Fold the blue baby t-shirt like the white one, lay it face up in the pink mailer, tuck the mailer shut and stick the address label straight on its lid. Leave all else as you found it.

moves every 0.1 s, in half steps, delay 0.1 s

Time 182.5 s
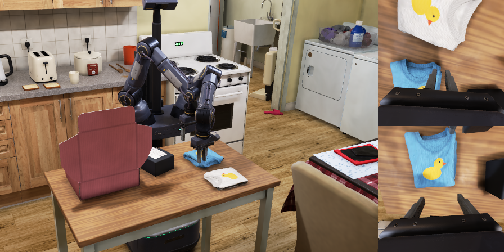C523 R508712721500600501422500437083e453603745 L522724682500600500422500437021e532637755

L521448519
L530448526500500500505
L534454532
L537460533500500500505
L537464535
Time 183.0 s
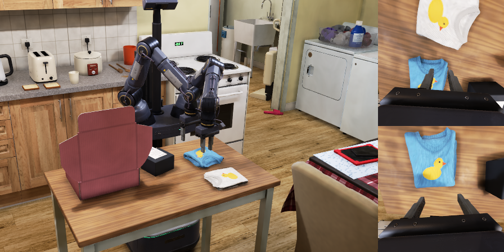C523 R508712721500600501422500437083e453603744 L528711686500600500422500437035e536629761

L537466535500500500505
L539470539
L540474541502500500504
L538478541
L536480542500500500503
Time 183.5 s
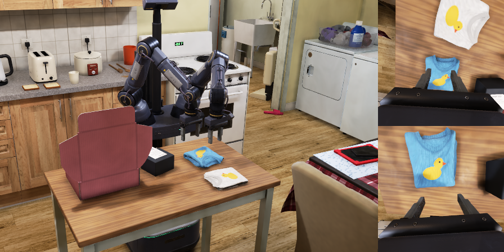C523 R508712722500600501422500437083e453603744 L538703695500600500422500437049e542621770

L533484538
L531488536500500500503
L527494533
L524496529
L515496518
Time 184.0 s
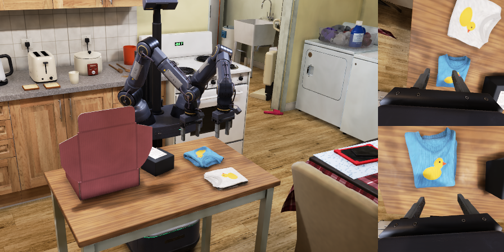C523 R508712722500600501422500437083e453603744 L547700704500600500422500437055e546616779

hold
hold
hold
R507502495
R519508487
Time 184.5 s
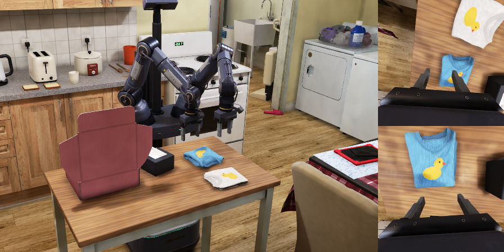C523 R508712721500600501422500437083e453603744 L549700707500600500422500437055e547615781

R526512482
R528516480498500500503
R528520480
R528524480
R526528482
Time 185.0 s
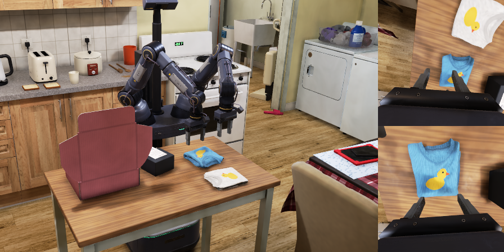C523 R515717716500600500422500437084e459607742 L549700706500600500422500437055e547615781

R520532485
R515534490
R509534495500498498500
R508534497
R504534497
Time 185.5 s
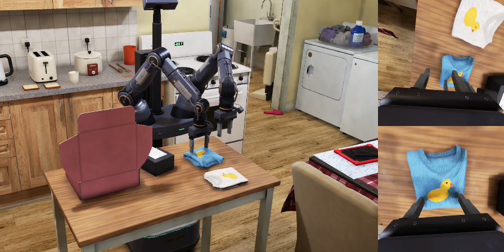C523 R520725713500600500423500437086e466614738 L549700706500600500422500437055e547615781

R502532498
R500526500
R500514500
hold
hold
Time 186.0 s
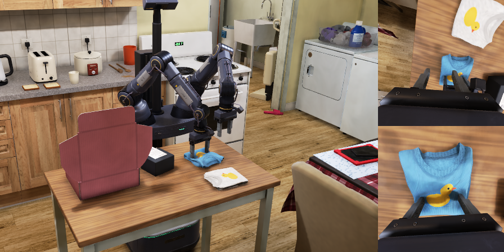C523 R520732712500600500423500437086e470618736 L549700707500600500422500437055e547615781

hold
R498500502
R498502502
hold
R498502502
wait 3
R493502507500502502500
R486502514
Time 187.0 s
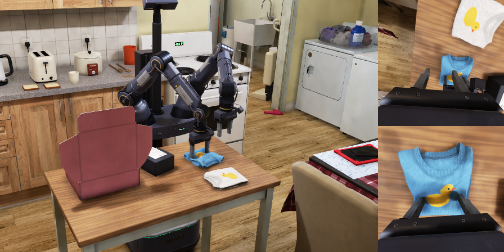C523 R520732713500600500423500437086e470618736 L549700706500600500422500437055e547615781

R479502521500502500500
R473502524500504500500
R469502526
R469502528500504502500
R466502533500504502500
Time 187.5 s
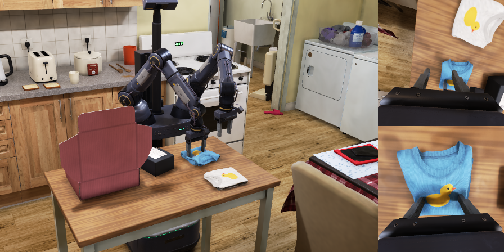C523 R515732718500600500421500439086e468615738 L549700707500600500422500437055e547615781

R464502535500504500500
R460502536500506500500
R461502538500506502500
R461502538500506502500
R461502538500504502500
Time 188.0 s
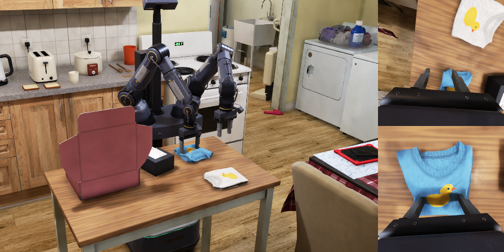C523 R507732726500600500418500443086e465610742 L549700707500600500422500437055e547615781

R461502538500504502500
R461502538500506502500
R461502538500506502500
R461502538500506502500
R464502535
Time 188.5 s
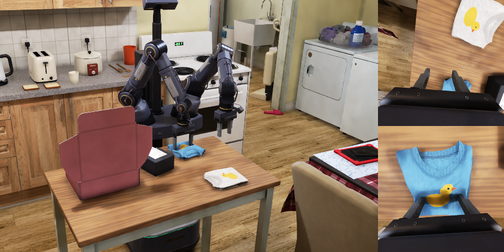C523 R498732735500600500415500447086e461606747 L549700706500600500422500437055e547615781

R466502531500504502500
R469502528500504500500
R471502526500504500500
R475502524500504502500
R477502521
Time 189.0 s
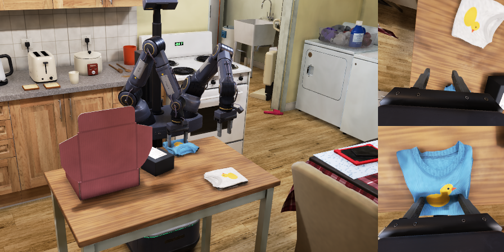C523 R491732742501600500414500450086e459603752 L549700707500600500422500437055e547615781

R484502514
hold
hold
hold
R495502507
R491502511
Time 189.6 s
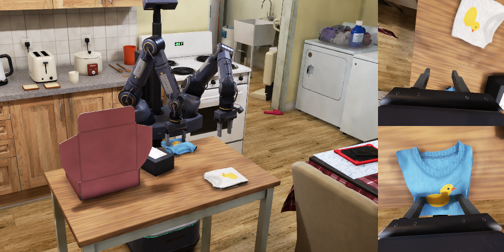C523 R489732744500600500413500450086e458602753 L549700706500600500422500437055e547615781

R490502513
R490502513
hold
R495502505
hold
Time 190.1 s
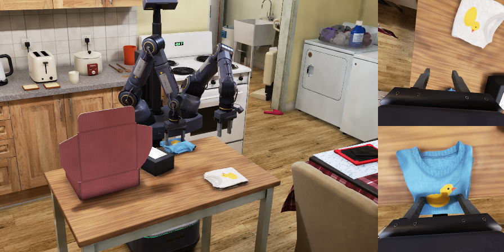C523 R487732747500600500413500450086e458601755 L549700706500600500422500437055e547615781

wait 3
R498494502 L497498504500502500500
R498486502 L493498509500506500500
R498480502 L492496513500508500500
R498478500 L492496515500508500500
R498474500 L490498517500510500500
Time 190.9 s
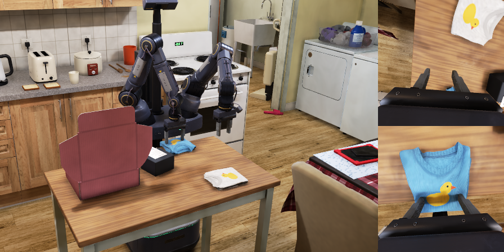C523 R487729747500600500413500450086e456600755 L548699708500600500420500440055e547614782

R498472500 L490498517500512500500
R498468500 L488496520500512500500
R500466500 L487496522500512500500
R498466498 L483496526500516498500e507492519
R496464497500500500497 L484496528500522498500e507492523
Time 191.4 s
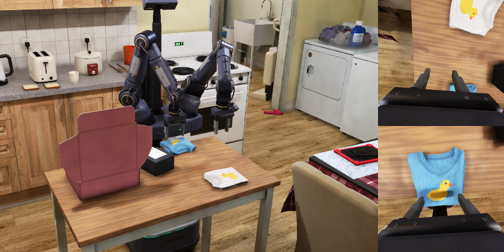C523 R487722747500600500413500450086e448597757 L546699713500600500414500449055e548612785

R489460491 L482496531500528498500
R482456486 L480496533498532498500
R475454479 L478496535498534498500
R468454472 L479496537500534498500
R463452467 L477496539500534498500
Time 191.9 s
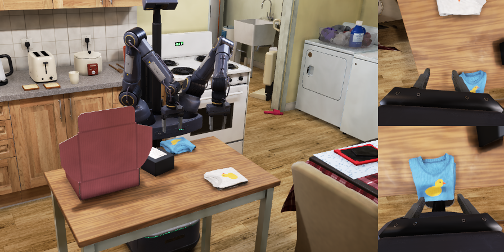C523 R483711743500600500413500450083e435594758 L541698721502600498404501474055e549608793

R459452461500502500497 L473496542500534498500
R454452460 L474496544498536498500
R452454458 L473496542498536498500
R454456460 L473498540500536498500
R457460461498500500497 L471498536500536498500
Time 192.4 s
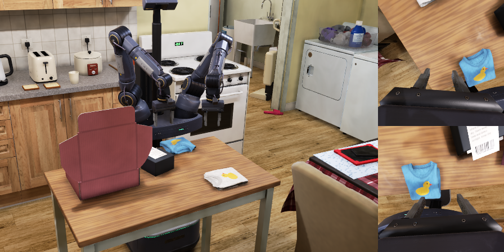C523 R472699732500600500413500451080e416594759 L535698732503600496400503505055e548604801

R461466465 L472498534500536498500
R464470469 L472498532498534498500
R466474470 L471500528497532496500
R468476472500500502496 L469500524497530494503
R468478474 L467500523497530494500
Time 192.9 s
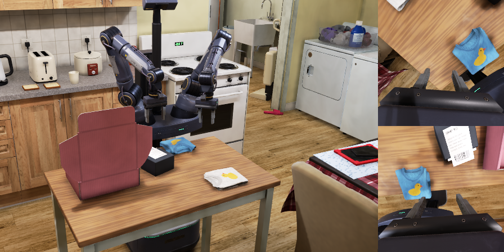C523 R462691724500600500413500451073e405595761 L528698740504600494407506535055e547602808

R473478475500500500500 L464502521497528494500
R473482477 L464502519497526494500
R475482479500500500497 L464502517497526494500
R477484481 L466502515497524496500
R477486481 L465504513497524496500
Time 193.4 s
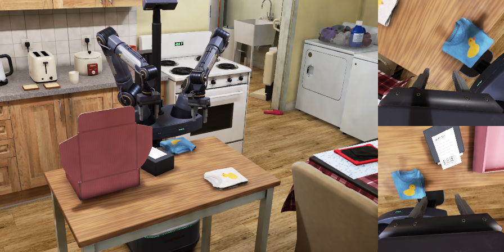C523 R455686717500600500413500451070e400596763 L519698744507599490419512557058e545600810

R480488483 L467504512497522496500
R480490485498500500497 L469504510497520496503
R482492488 L471502510497518496500
R484494488500500500500 L473502508497518496500
R486494488 L475502507499516496500
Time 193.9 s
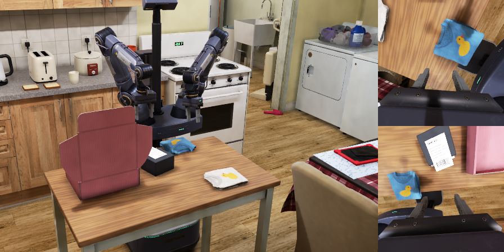C523 R450683713500600500413500451067e398597764 L511700747509599486431516570058e543599809

R487496490 L479504507500514498503
L486502504
hold
hold
hold
hold
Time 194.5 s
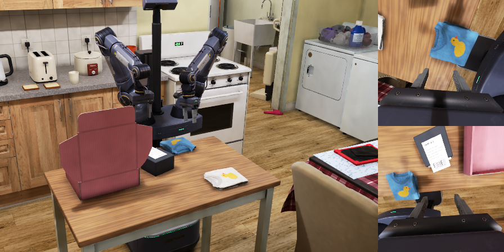C523 R448683711500600500413500451067e398597764 L507700747509599485437517576061e542599808

hold
hold
hold
R502498502
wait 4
L501498504
B500499500
L503498504
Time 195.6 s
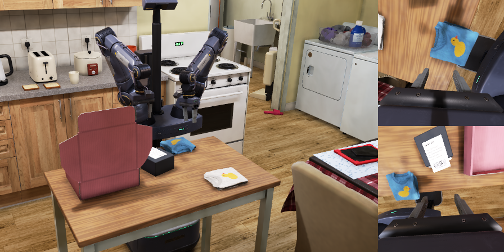C523 R448683711500600500413500451067e398597764 L507700747509599485437517576061e542599808

L503500504 B500498500
L505500505 B500497500
L505500505 B500497500
L505498505 B500496500
L507498507 B500496500
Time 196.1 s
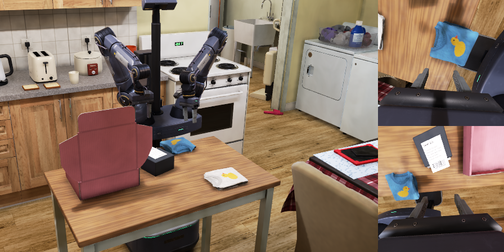C523 R447683710500600500413500451067e397597763 L508700747509599485437517576061e541599808

L507498507 B500495500
L509500507 B500495500
L511500509 B500494500
L511498511 B500493500
L511498511 B500493500
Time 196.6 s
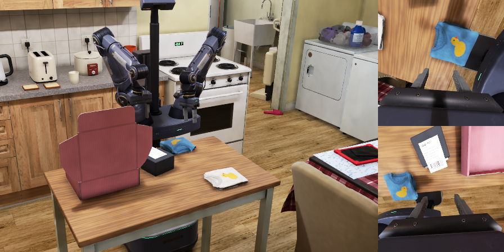C523 R445683709500600500413500451067e395597762 L508700747509599485437517576061e540599809

L511498511 B500493500
L513500510 B500492500
L515498510 B500491500
L515498510 B500490500
L516500512 B500491500
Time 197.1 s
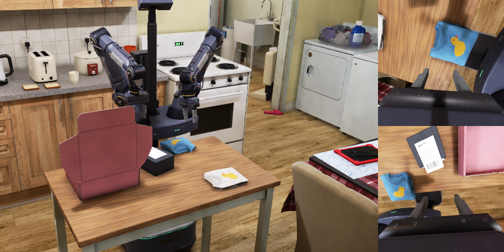C523 R442683707500600500413500451067e391597760 L508700747509599485437517576061e537598811

L516500514 B500490500
L518498514 B500490500
L518498514 B500489500
L518500514 B500489500
L522500515 B500487501
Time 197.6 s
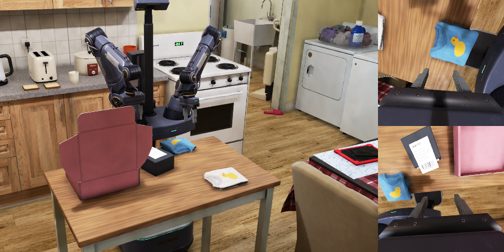C523 R437683704500600500413500451067e387597758 L508700747509599485437517576061e533598813

L520498513 B500487501
L522498515 B500487500
L522498515 B500487500
L524500517 B500486500
L522500515 B500486500
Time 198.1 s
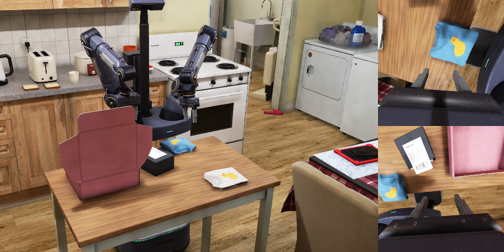C523 R431683701500600500413500451067e381597754 L508700747509599485437517576061e527597816

L522498515 B500486500
L526498517 B500485500
L527500519 B500485500
L525500519 B500485500
L527498519 B500484500
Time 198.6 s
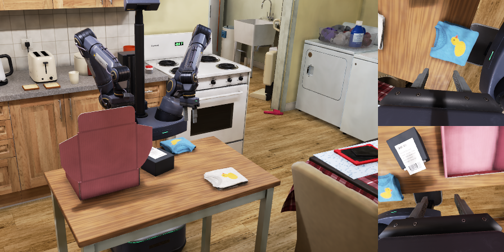C523 R425683697500600500413500451067e375597750 L508700747509599485437517576061e519597818

L527498519 B500484500
L527498519 B500483500
L527500519 B500483500
L529500518 B500483500
L529498518 B500483500
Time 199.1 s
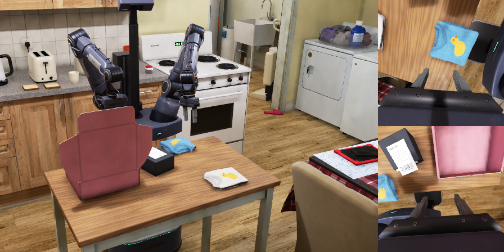C523 R418683693500600500413500451067e367597746 L508700747509599485437517575061e509597819

L531498520 B500483501
L529500520 B500482501
L531500520 B500482500
L529498520 B500482500
L531498520 B500482500
